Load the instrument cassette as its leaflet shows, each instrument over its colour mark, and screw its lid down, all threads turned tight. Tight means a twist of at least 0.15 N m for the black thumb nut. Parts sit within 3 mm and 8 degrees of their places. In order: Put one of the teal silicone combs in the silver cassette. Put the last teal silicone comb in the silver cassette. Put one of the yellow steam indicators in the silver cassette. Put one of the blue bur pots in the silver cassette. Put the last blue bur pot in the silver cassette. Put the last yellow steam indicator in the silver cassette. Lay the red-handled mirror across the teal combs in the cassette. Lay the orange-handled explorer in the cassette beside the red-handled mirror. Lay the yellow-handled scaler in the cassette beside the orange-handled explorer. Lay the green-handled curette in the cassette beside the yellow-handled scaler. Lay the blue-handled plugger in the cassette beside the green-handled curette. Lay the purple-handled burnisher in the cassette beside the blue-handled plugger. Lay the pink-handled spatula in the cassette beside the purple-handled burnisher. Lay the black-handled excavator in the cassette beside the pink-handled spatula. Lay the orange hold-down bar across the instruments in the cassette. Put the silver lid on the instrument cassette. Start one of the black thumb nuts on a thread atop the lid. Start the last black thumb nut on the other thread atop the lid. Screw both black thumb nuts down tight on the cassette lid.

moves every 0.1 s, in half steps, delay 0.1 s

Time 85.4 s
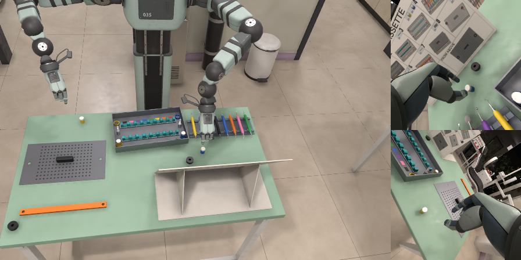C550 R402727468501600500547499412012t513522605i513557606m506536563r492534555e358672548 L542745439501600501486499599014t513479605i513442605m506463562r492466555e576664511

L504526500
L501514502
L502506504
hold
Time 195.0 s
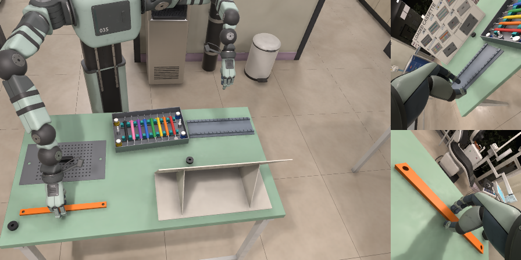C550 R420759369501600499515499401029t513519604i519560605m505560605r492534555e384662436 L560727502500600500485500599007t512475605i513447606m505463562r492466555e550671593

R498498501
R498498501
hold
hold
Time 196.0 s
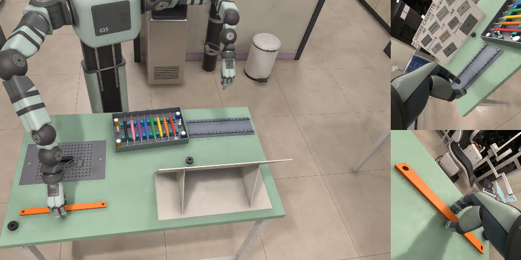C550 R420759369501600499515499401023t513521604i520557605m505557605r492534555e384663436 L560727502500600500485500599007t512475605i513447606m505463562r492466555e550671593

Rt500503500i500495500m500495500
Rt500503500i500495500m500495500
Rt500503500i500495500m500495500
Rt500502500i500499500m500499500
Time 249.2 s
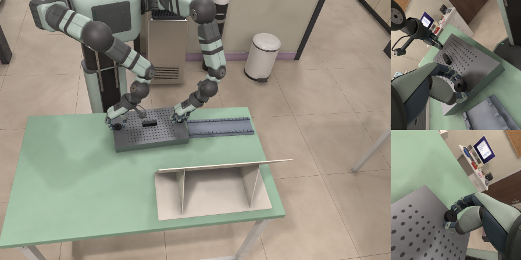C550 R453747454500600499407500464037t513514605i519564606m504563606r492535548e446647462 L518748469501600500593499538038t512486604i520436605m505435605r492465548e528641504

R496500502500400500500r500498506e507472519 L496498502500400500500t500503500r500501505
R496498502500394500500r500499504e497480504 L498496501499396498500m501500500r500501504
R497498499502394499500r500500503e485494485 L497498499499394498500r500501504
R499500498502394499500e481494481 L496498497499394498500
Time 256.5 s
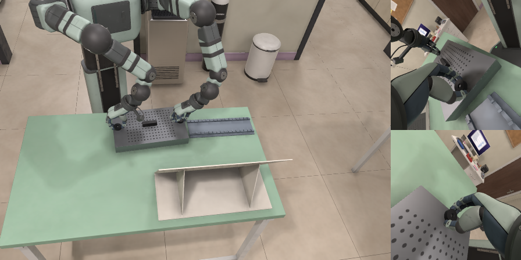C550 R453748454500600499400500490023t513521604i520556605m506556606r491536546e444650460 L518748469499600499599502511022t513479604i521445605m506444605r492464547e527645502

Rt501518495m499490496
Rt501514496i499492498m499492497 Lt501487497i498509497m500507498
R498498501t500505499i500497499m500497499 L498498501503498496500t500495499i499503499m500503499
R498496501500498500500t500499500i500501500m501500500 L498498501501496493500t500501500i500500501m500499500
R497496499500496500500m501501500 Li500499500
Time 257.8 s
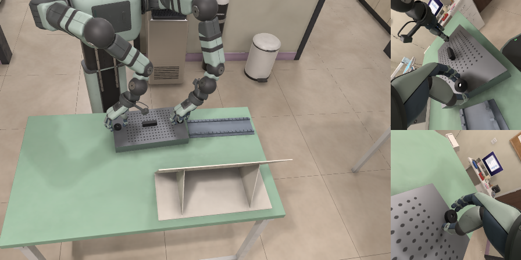C550 R453748454500600499413500450043t513512605i520567605m506568605r492534551e446645463 L518749468501600500586499551043t512489604i520432605m506433605r492466551e529639505

R498500501500392500500m500499500r500500503e490492489 L498498501497394499500i500501500r500500503
R497500499502396499500e480496479 L497498499499396498500i500501500r500500502
R499500498501398497500e471494470 L499498498499398498500
R497500499499408498500t499500500e461500460 L497498499499408498500e460488476
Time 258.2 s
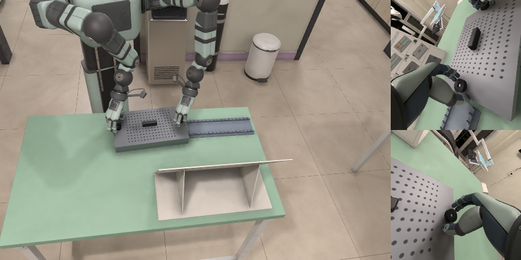C550 R453748454499600500474500403044t513511605i520568605m505568606r492534555e445643463 L518748469501600501525499597045t512489604i520432605m506432605r492466555e529634508

R498498501499420498500 L497498499499420498500
R499500503499426498500 L498498501497426499500
R499498503499434498500e447472467 L498498501497434499500
R499498503500442500500e449462477 L498498501499442498500
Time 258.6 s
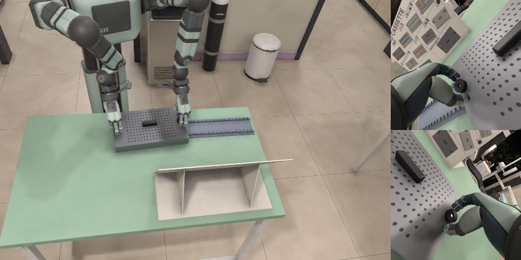C550 R453748454500600500542500409044t512511605i520568605m505567606r492534555e433640453 L518748469501600500458500591045t512489604i520432605m506432605r492466555e516632500

R499498503500444500500e443462478 L500498500499446498500
R499498503500446500500e439472473 L500500500499446498500
R501498502501446497500e428488465 L498500501500446500500
R503498501502446499500 L498498501500446500500
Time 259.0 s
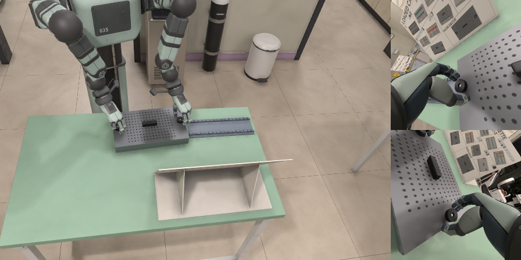C550 R453748454499600499571500429044t512511605i520568605m505567606r492534555e425634450 L518748468501600500429501570045t512489604i520432605m506432605r492466555e508634495

R503498501502446499500 L499498503499446498500
R501496502499442498500 L499498503499444498500
R500498504499424498500 L499500503500426500500
R502500504500404500500 L502500504500406500500
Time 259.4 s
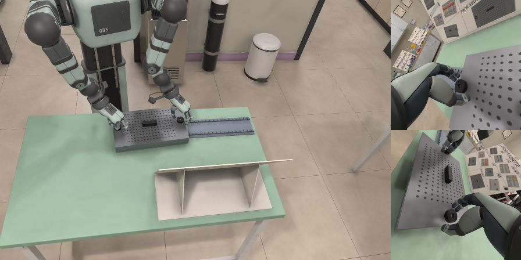C550 R453748454500600500593500463044t512511605i520568605m505567606r492534555e411635444 L518748468502600500407502536045t512489604i520432605m506432605r492466555e502637492

R501500502500394500500 L502500504497396499500
R501498502500392500500 L500500504497394499500
R502498504500392500500 L500500504500394500500
R500500504500394500500 L498500505500396500500
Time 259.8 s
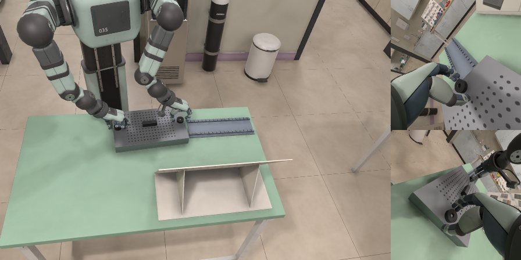C550 R453748454500600499590500544044t512511605i520568605m505567606r492534555e412635444 L517748469502600499411501455045t512489604i520432605m506432605r492466555e500647489

R498500505500414500500 L499500507498416501500e501538493
R500498504501440502500 L498498505498442501500
R498498505501468502500 L500496504500470500500
R497500504 L500498504500490500500
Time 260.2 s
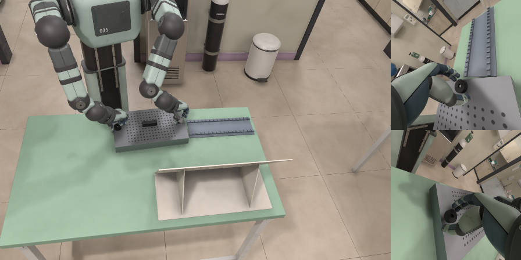C550 R454748454500600499555500584044t512511605i520568605m505567606r492534555e419637446 L517748469502600500445501416045t512489604i520432605m506432605r492466555e501652488

L499500503
hold
hold
hold
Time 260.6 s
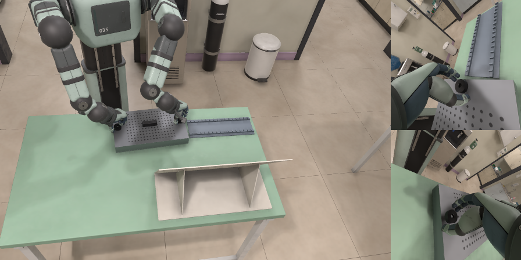C550 R453748454500600500551500586044t512511605i520568605m505567606r492534555e420637446 L517748469502600500449501414045t512489604i520432605m506432605r492466555e501653488

Rt500503500i500497500m500496500 Lt500497500i500503500m500503500
Rt500505500i500495500m500494500 Lt500495500i500505500m500505500
Ri500495500 Li500505500m500505500
Rt500505500i500495500m500494500 Lt500496500i500505500m500505500
Rt500505500i500494500m500494500 Lt500496500i500505500m500505500
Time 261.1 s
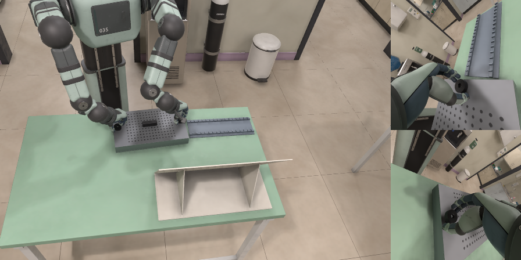C550 R453748454500600500551500586036t512514605i520564605m505562606r492534555e420637446 L517748469502600500449501414037t513486604i520436605m506436605r492466555e501653488

Ri500495500m500494500 Li500505500m500505500
Rt500505500i500494500m500494500 Lt500496500i500505500m500505500
Rt500505500i500494500m500499500 Lt500496500i500505500m500505500
Rt500500499i500494500m500500499 Lt500496500i500505500m500505500
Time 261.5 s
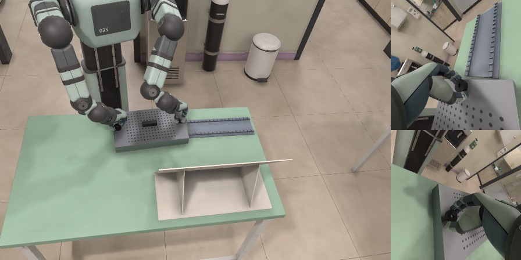C550 R453748454500600500551500586026t512518605i520557606m505557606r492534555e420637446 L517748469502600500449501414027t513482604i520442605m506442605r492466555e501653488

Rt500507498i499497499m500495498 Lt500498500i500502500m500501500
Rt501514497i499495498m500491497r500500498 Lt501491498i499504498m499504498r500500499
Rt501515497i499494498 Lt501484496i499507498m499507497r500500497
R501498502500514500500i499494498r500500497 L499498503501514502500t502481495i499509497m499508496
R501498502499544498500 L501498502502542504500t501482495
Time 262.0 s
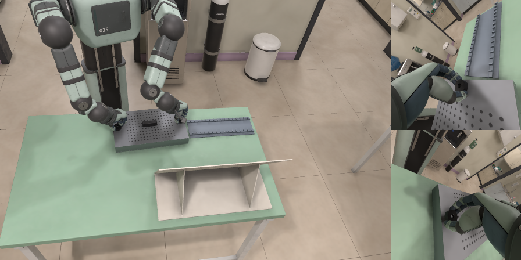C550 R453748454500600500552500585023t513520604i520556605m506556606r492534553e420637446 L517748469501600500448501415023t513480604i520444605m505445605r492466553e501653488

R501498502499572498500r500500498 L501498502499572503500t501482495i499510497m500509497r500500498
R501498502500594500500r500500498e441494481 L501498502499594503500r500500498
R503498501500604500500 L501498502498604501500r500500498
R501498502500608500500t501514496m499492497r500500498 L500498500498606501500
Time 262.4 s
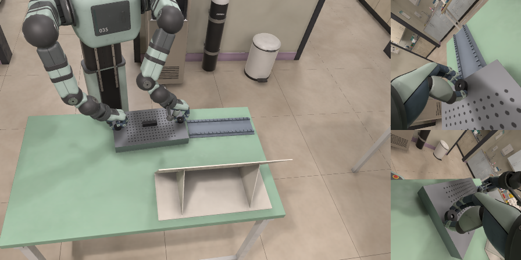C550 R454748454500600500590500544023t513520605i520555605m506556606r492534551e411636444 L517748469499600500410500456022t513480604i521444605m505445605r492466551e500646489

R501498502500606500500t501516496i499493498m499491497r500500498 L500498500498604501500r500500498e514468513
R500498500500604500500t502518495i499492498m499490496 L500498500498602501500
R500500500500594500500t502519495m500489496r500501498e528504506 L500498500498594501500
R499500503498576501500e527508504 L500498500498574501500r500499498
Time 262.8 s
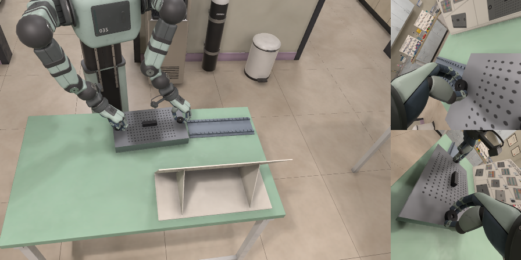C550 R454748454500600500595500469023t512520604i520555605m505556606r492534549e408636443 L518748469500600500405499531022t513479604i521444605m505445605r492466549e501638492

R498498501498560501500e527510504 L498498501498558501500
R498500501500552500500e547510512 L498498501498550501500
R499500503500550500500m499489496r499501499 L498498501500550500500e548488522
R499498503500550500500 L498498501500550500500r500499500
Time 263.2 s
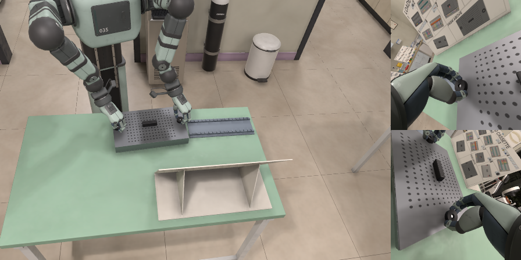C550 R454748454500600500569500428022t512521604i520555605m506556606r492535547e419638446 L518748468500600500430499572022t512480604i521445605m505445605r492465547e510634496

R499500503500552500500 L498498501498550501500
R498500501500554500500e571524537 L498498501498550501500
R496498502498554501500e552528527 L498498501500552500500
R496500502499562503500 L496498502500560500500
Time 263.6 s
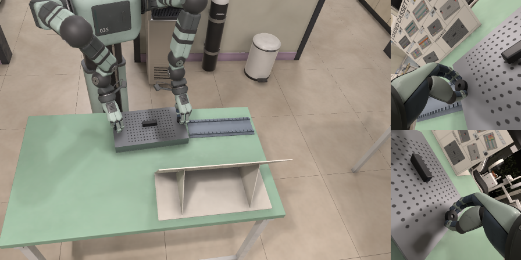C550 R454748454501600500542499409022t512521604i520555605m505557606r491536547e432640452 L518748468499600500457500590022t513480604i521445605m505445605r492464547e518632501

R496500502501572502500 L496498502500570500500
R496498502500578500500 L498498501498578501500
R496500502500590500500t502513497i499494498m499491497 L496498502498590501500
R496500502501602502500t503514496i499493498e521510518 L496498502498602501500
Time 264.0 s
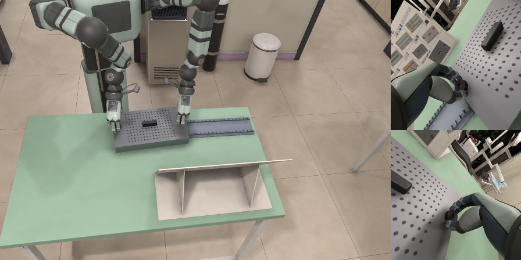C550 R454748454501600499481500402023t512521605i520556605m505557606r491536547e443645460 L518748468499600500518500598022t513480604i521445605m505445605r492464547e531634509

R496500502501608502500t503516495i499492497m500490496 L496498502498608501500
R497498504500610500500t502518495i499491498m500489496e513508511 L497498504500610500500
R497498504500608500500 L497498504500610500500
R497498504500606500500i498490497e499516494 L497498504500608500500
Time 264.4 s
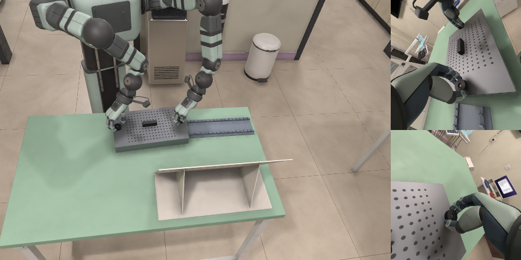C550 R454748454500600499416499446022t513521604i521556606m505557606r491536547e445647462 L518748468499600500583501556022t513479604i521444605m505445605r492464547e531639507

R497500504502586499500 L497498504500586500500
R497498504502558499500t501515496i498492497m499490496 L498498505500560500500i497511497r500499499
R498498505500530500500t501517495i499491497m499489496 L498498505500532500500
R498498505500510500500t501518495 L500498504501512497500
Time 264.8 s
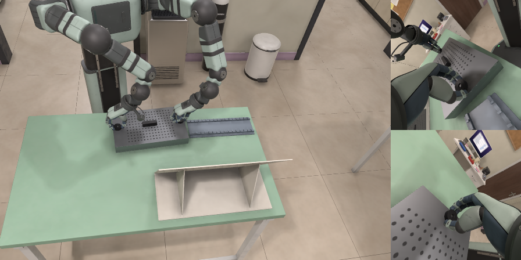C550 R453748454500600499401500490022t514521604i520556605m505556606r491536547e444650459 L518748468499600500599501513022t513479604i520444605m505445606r492464547e528644503

Rt500516496i499492498m500490497
Rt500518495i498491498m500490496
L499498503500500500500
hold
hold
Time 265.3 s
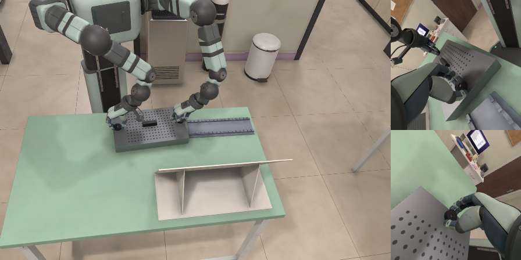C550 R453748454500600499400500491023t514521605i520556605m505556606r491536547e444650459 L518748468499600500599501511022t513479604i519444605m505445606r492463546e528644502

hold
L499498503500500500500
hold
Lt499483495
Rt499518495i499490497
hold
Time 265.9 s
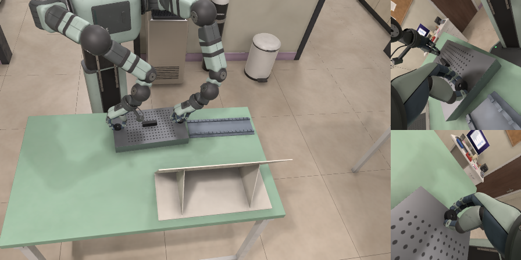C550 R453748454500600499400500491023t514521605i520556606m505556606r491536547e444650459 L518748468499600500599501511022t513479604i519444605m505445606r492463546e528644502

Rt499509498i499495499m500495498 Lt500491498i500506499m500505498
R498500505t501500500i499500500m500499500 L497498504501498497500t501500500i500499500m500501500
R497500506500496500500t500499500i499501500m500501500e506496508 L498498505501496497500t501501500m500499500
R497500506502494499500i500501500
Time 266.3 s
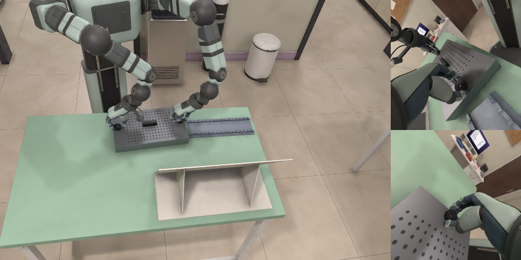C550 R453748454500600499400500491025t514519605i520557606m505557606r491536547e444650459 L518748468500600500599500512025t512480604i520443606m505444606r492463546e528644502

R497500504500494500500t499500500i500501500m500501500 L498498505500496500500t500501500i500499500m500499500
R498500501500494500500t499499500i500501500m500501500 L499500503500496500500i500499500
R498498501500478500500t499496500i500505500m500505500 L498500501500480500500t500505500i500495500m500496500
R498498501499452498500t499493499i500509499m500509499r500499504 L498498501500452500500t500507500i500492500m500490499r500501504
